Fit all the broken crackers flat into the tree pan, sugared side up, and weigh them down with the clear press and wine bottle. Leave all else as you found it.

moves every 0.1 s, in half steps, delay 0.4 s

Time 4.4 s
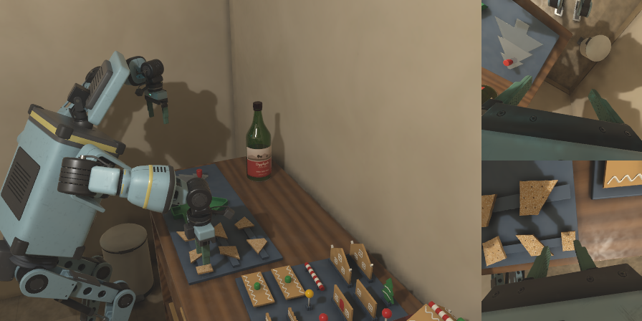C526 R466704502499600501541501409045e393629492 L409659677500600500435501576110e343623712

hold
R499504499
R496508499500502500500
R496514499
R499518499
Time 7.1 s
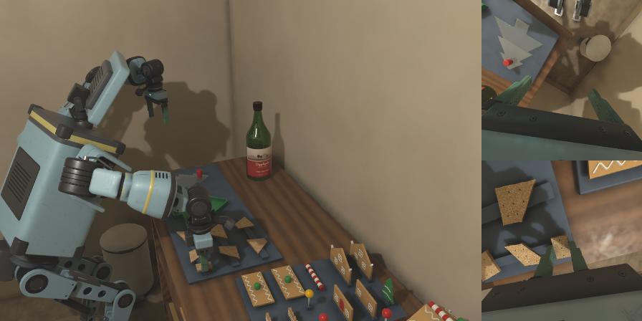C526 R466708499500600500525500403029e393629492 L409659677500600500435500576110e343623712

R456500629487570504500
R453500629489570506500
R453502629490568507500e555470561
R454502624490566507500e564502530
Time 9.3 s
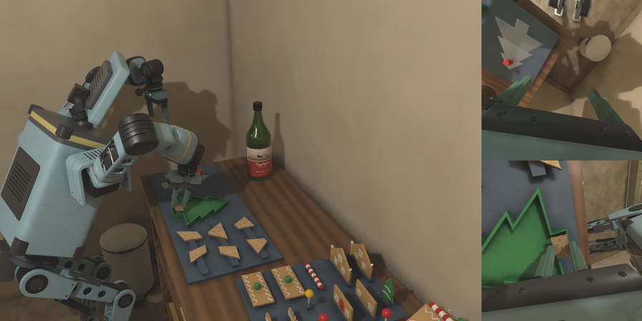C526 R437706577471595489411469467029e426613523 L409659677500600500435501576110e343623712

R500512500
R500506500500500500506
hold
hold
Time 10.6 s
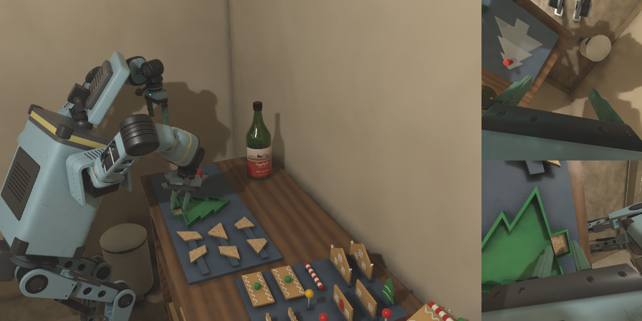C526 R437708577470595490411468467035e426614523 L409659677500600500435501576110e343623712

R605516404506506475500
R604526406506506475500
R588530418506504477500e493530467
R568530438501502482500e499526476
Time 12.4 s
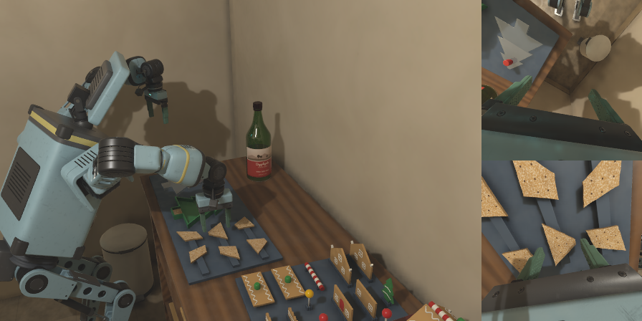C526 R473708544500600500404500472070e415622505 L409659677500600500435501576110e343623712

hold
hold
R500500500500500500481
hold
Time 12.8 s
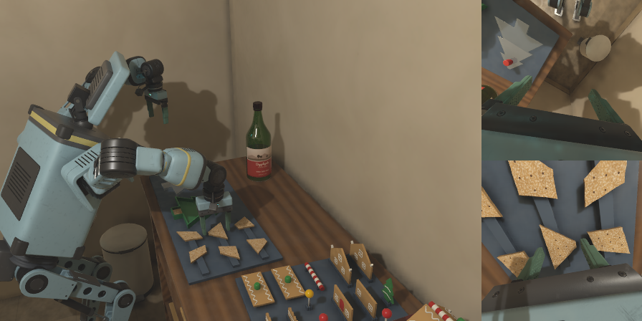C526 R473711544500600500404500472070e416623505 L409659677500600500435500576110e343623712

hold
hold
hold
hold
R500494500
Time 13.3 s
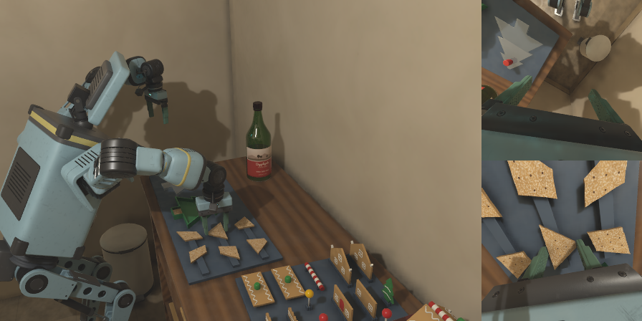C526 R473711544500600500404500472053e416623505 L409659677500600500435501576110e343623712

R500484500500498500500
R500470506500490500500
R499460513500476500500
R498464527497444503500
R498478541497414506500
R500492551496398507500
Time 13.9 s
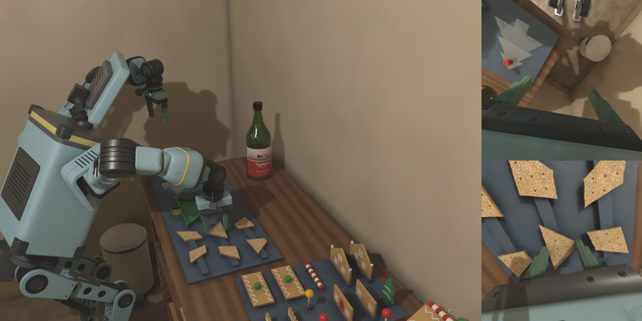C526 R473710544500600500404500472053e415622505 L409659677500600500435500576110e343623712

R500498554494390506500
R498500555492386503500
R498500555493388501500
R500500554493388501500
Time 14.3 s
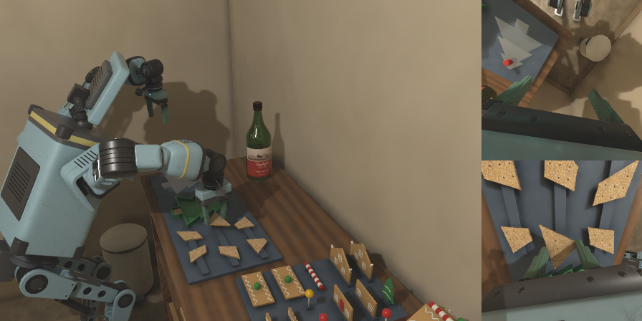C526 R473703550498600498422498438053e416624504 L409659677500600500435501576110e343623712

R503500554493388499500
R503500557493386496500
R503500557493386496500
R503502557496388496500
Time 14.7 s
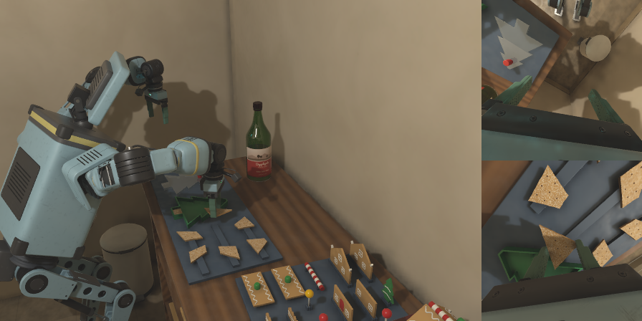C526 R472702561500600492493492401053e426631506 L409659677500600500435500576110e343623712

R503502559496388496500
R501508558497390494500
R501512558499392493500
R500514551500408494500
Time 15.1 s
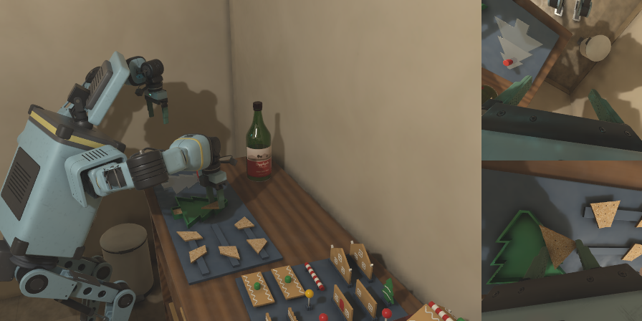C526 R473702573510599490569486429053e433635510 L409659677500600500435500576110e343623712

R500512537501430496500
R500508520503460497500
R500504508501486499500
hold
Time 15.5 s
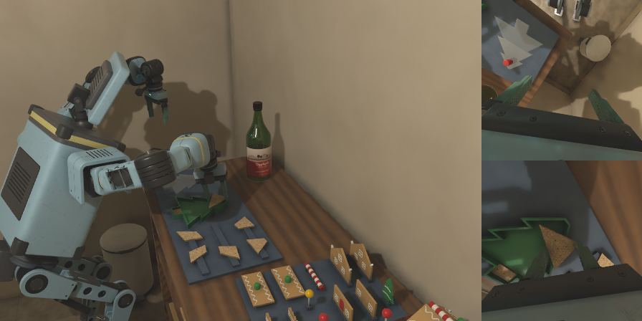C526 R473704585519598500598481502053e437637514 L409659677500600500435500576110e343623712

R500500500
hold
hold
hold
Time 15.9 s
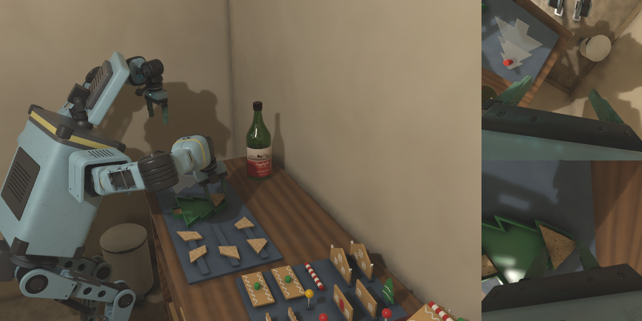C526 R473706591520598507592479534053e439638514 L409659677500600500435500576110e343623712

hold
R500502497
R500504497501500501500
R501510496
R501516496
R500518497
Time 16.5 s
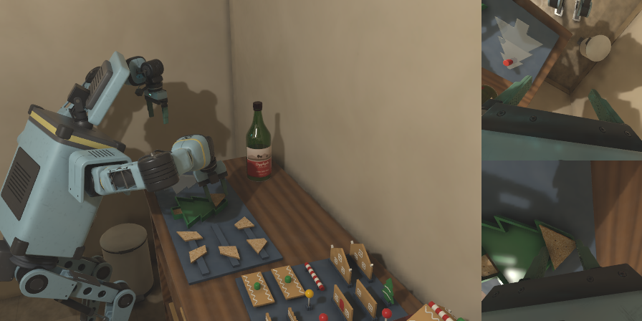C526 R473706591520598507592479534053e439638514 L409659677500600500435501576110e343623712

R500518500
R500514500
R500508500500500500506
hold
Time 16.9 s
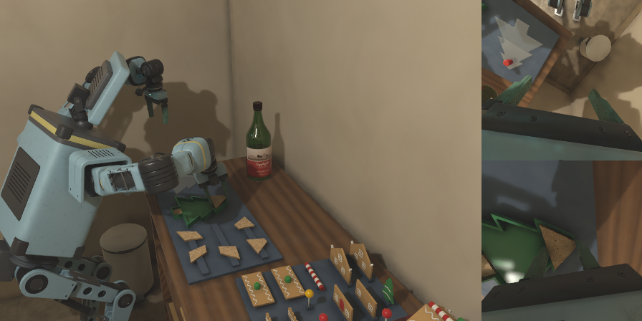C526 R473708590519598508592479533053e439640513 L409659677500600500435501576110e343623712

hold
hold
R500492500
R500482500
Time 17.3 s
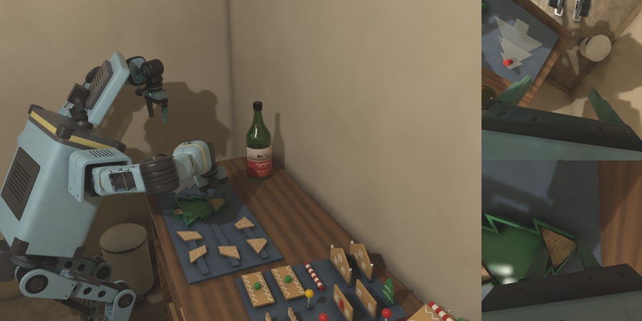C526 R473711590519598508592479534059e439641514 L409659677500600500435501576110e343623712

R500464500
R500450492500500500511
R506456460500502503500
R510474434500504506500
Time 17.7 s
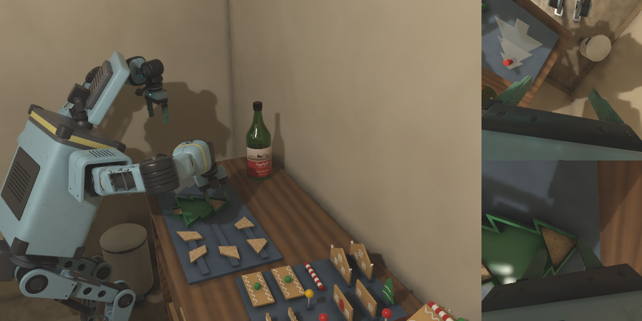C526 R473710590519598508592479534059e439641513 L409659677500600500435501576110e343623712

R510492436499504507500e490586456
R507498451e496570476
R506502460497502503500e487534479
R504500462497502503500e476486482
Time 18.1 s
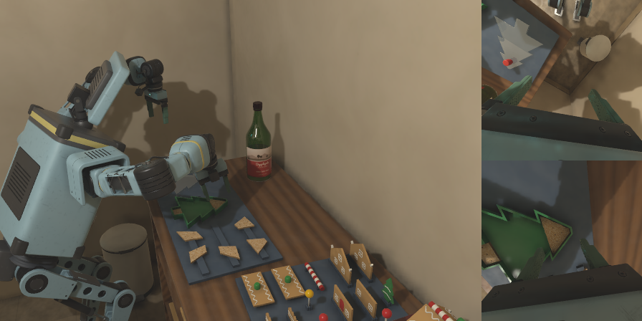C526 R474701584518598508592480533070e437642510 L409659677500600499435501576110e343623712

R506500460497504503500e470460484
R506502458497504503500e468452487
R509502455497502503500
R512500424497504506500
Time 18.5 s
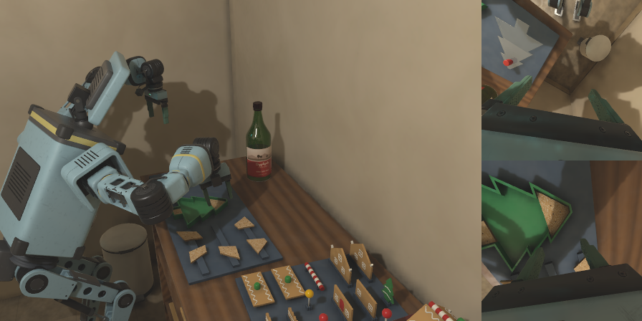C526 R476700574515599507594483531070e434656502 L409659677500600499435501576110e343623712

R516500386496506510500
R520504361497508511500
R520512359497508511500
R520524367497508511500
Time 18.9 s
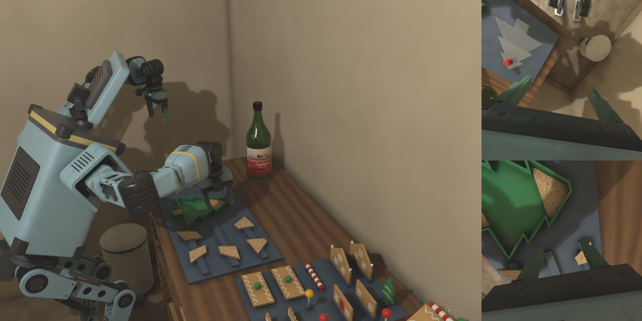C526 R477700564513599505595486530070e427647499 L409659677500600499435501576110e343623712

R517532378496506510500
R513528414496504507500
R507516453496502504500
R503508483
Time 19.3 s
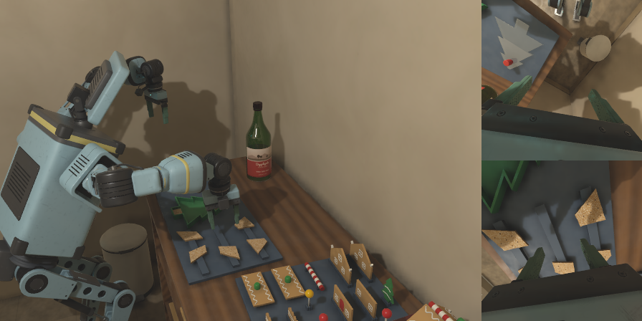C526 R482702536505600502597495524070e415639494 L409659677500600500435501576110e343623712

hold
hold
hold
hold
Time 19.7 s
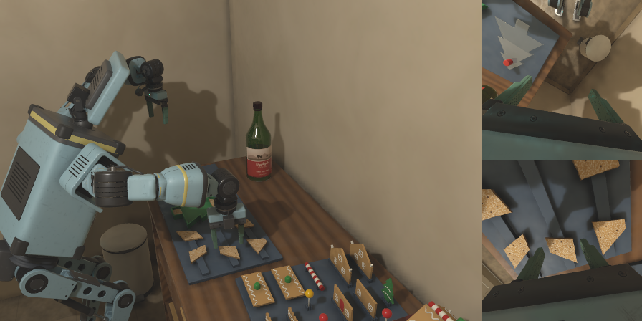C526 R484707520500600500598500522070e413639493 L409659677500600500435501576110e343623712

R499504499
R496508499
R497514497
R499518499
R500516500
R500510500
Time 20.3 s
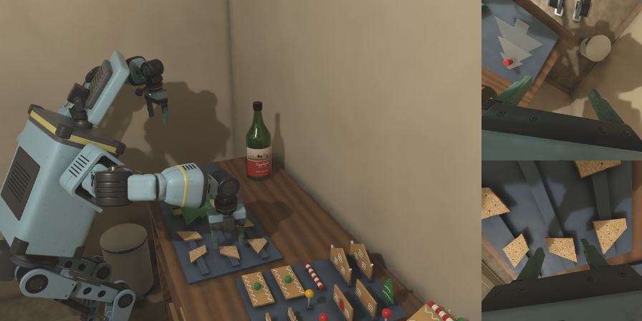C526 R484708520500600500598500522070e413639493 L409659677500600500435501576110e343623712

R500504500
R500502500
R500500500500500500482
hold
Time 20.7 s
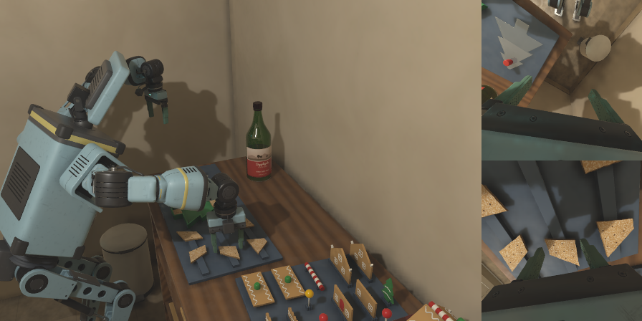C526 R484711520500600500598500522070e413639493 L409659677500600500435500576110e343623712

R500500500
R500500500500500500497
hold
hold
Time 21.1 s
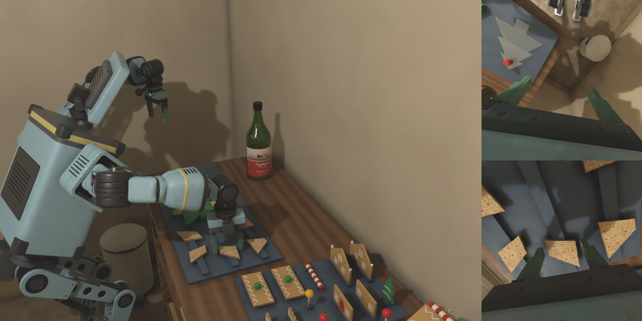C526 R484711520500600500598500522069e413639493 L409659677500600500435501576110e343623712

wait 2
R500494500
R499484501500502500500e496500499
R494470508501512499500e492498497
R489460520501524499500e489482503
R479464541500550497500e486460511
R469478562500574494500
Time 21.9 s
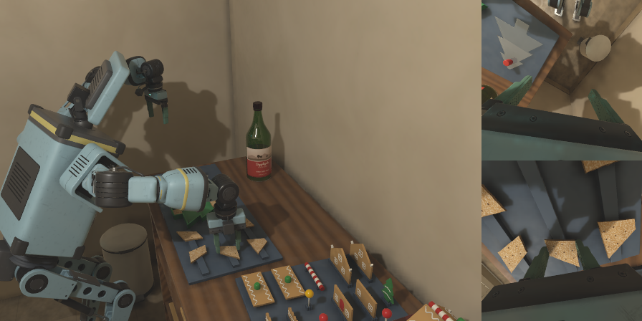C526 R484711520500600500598500522053e413639493 L409659677500600500435501576110e343623712

R464490572499586493500
R463496571500588494500
R462500569499588496500
R462500569497588494500
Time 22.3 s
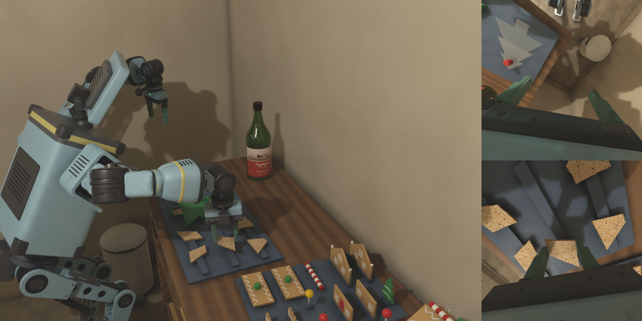C526 R481704524501600500600499502053e411635494 L409659677500600500435500576110e343623712

R462500569497586494500
R462498572497588497500
R460500571497590497500
R459500572496592499500
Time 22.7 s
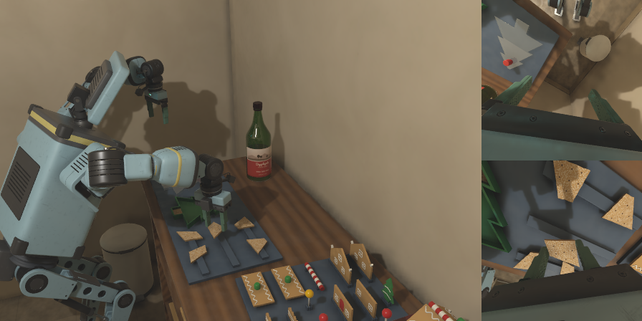C526 R473703539505600496581494442053e410626499 L409659677500600500435500576110e343623712

R456500575494596500500e524446584
R453500580494600500500e522444596
R452500585496602501500e517450599
R452502585497602503500e517462593
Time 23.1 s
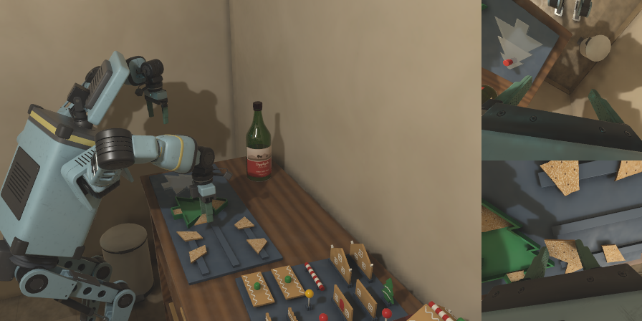C526 R464703554503599490529489405053e414616509 L409659677500600500435500576110e343623712

R452510585496602504500e522482571
R453514583497602506500e531502548
R464514566499580504500e528512523
R479508541500550503500e524516502
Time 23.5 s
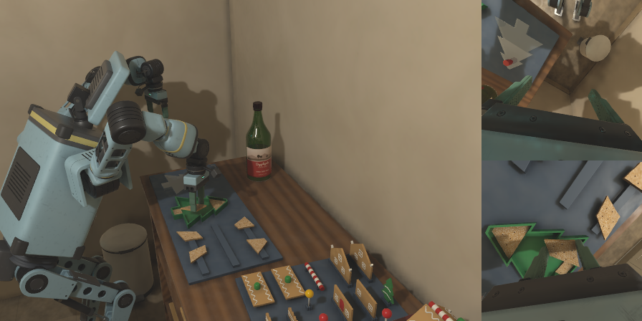C526 R454703571494599486459484410053e418604529 L409659677500600500435500576110e343623712

R490504518501524501500e516514490
R497500506
hold
hold
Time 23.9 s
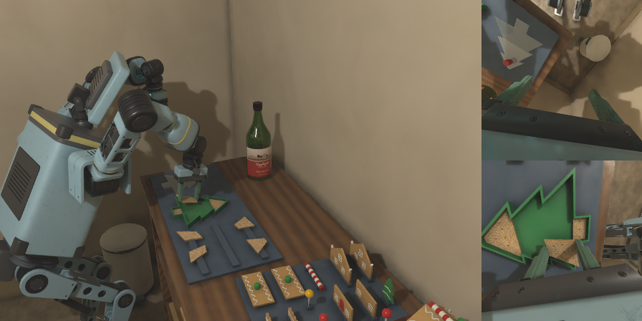C526 R445705588482598490412480457053e424603541 L409659677500600500435500576110e343623712

hold
hold
hold
R500502500501500501500
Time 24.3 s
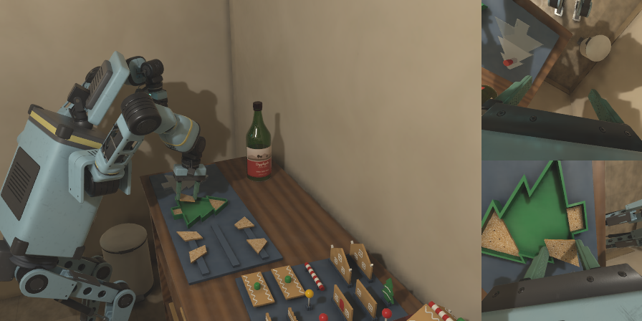C526 R443706590481598493408479466053e426604540 L409659677500600500435500576110e343623712

R500506500e511512489
R501512499e517518486
R501516499501500501500e518520487
R499518499e517520489
R497518500e517518492
R500512500e514516494
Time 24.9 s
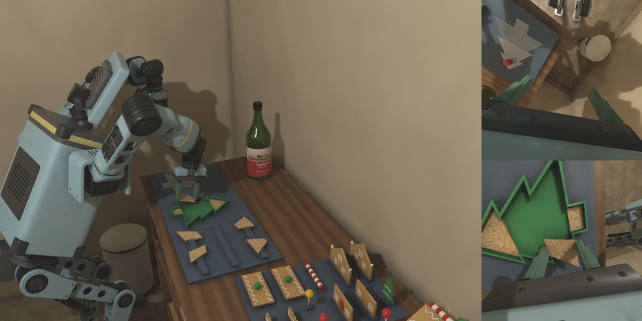C526 R443706590480598493408479466053e427605539 L409659677500600500435501576110e343623712

R501506501500500500506e510514493
Re506508494
hold
hold
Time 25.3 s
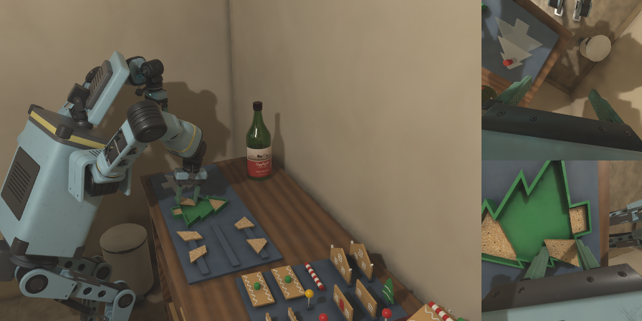C526 R443710590480598494408479466053e430610537 L409659677500600500435501576110e343623712

hold
hold
R500494500e500504492
R500482500e499508482
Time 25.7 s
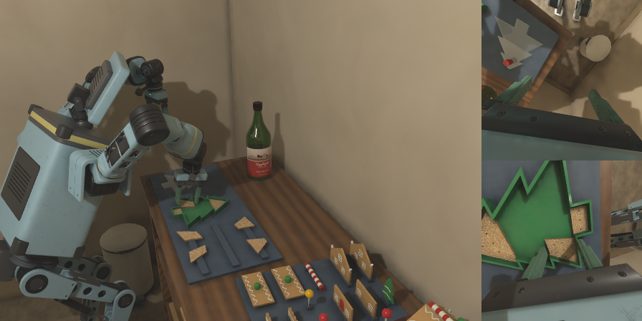C526 R443711590480598494408479466059e432611536 L409659677500600500435501576110e343623712

R500464497e496516465
R501450490500500500511e493524448
R509458463500502497500e480528432
R517474432500504494500
R522488405501506493500
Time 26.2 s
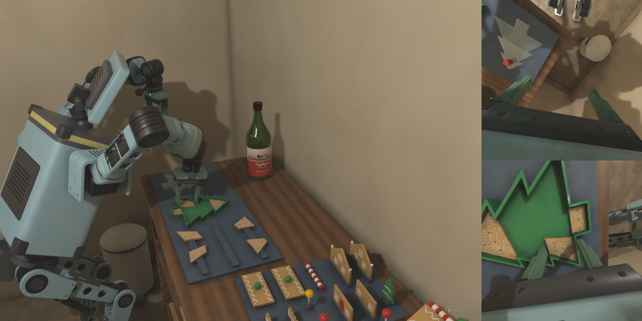C526 R443709590480598494408479466059e432612534 L409659677500600500435501576110e343623712

R524496388503506492500
R527502374503506489500
R529502364501508487500
R529504362500508489500
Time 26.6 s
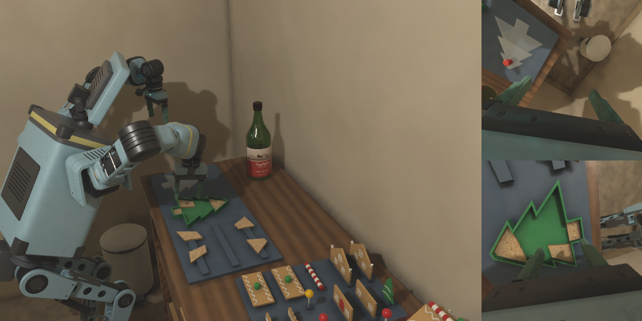C526 R446700580482598495407482468070e427617520 L409659677500600499435501576110e343623712

R532506359500508489500
R532516362500508489500
R530528366500508489500
R522528391499506490500
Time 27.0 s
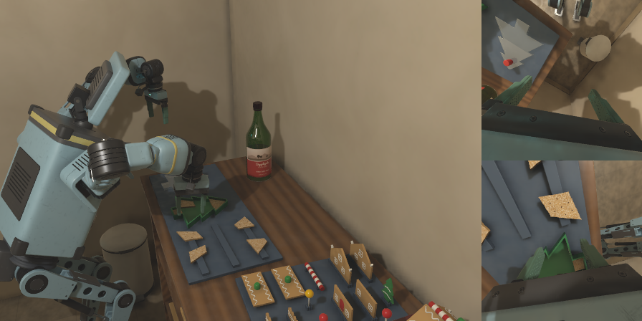C526 R452700554490599499404490472070e410622502 L409659677500600499435501576110e343623712

R514520427499504493500
R510512462
hold
R500502497499500499500
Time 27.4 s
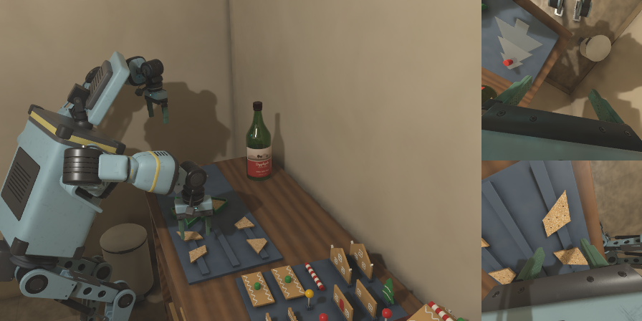C526 R458704529497600500403497477070e395624495 L409659677500600499435501576110e343623712

hold
hold
hold
R500502500
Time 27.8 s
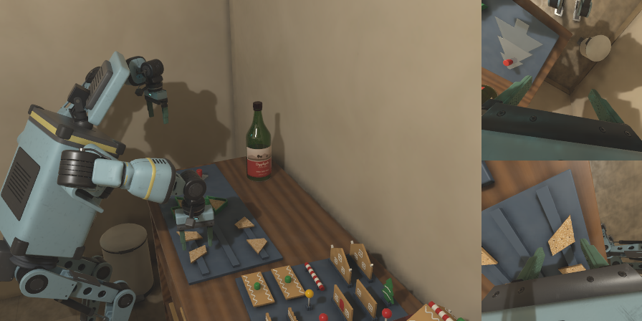C526 R460707519500600500402500479070e392625494 L409659677500600500435501576110e343623712

R500506500
R499516501
R499522501
R500518500
R500510500
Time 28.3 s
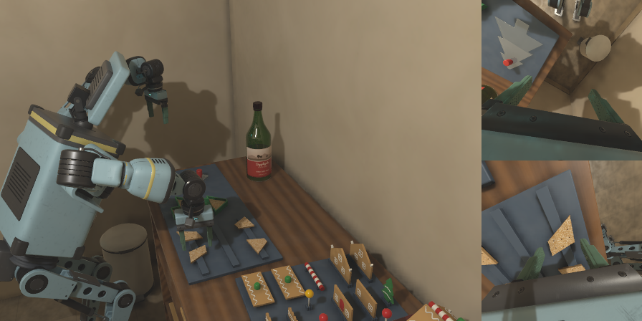C526 R460707519500600500402500479070e392625494 L409659677500600500435501576110e343623712

R500504500
hold
R501500499500500500482
hold
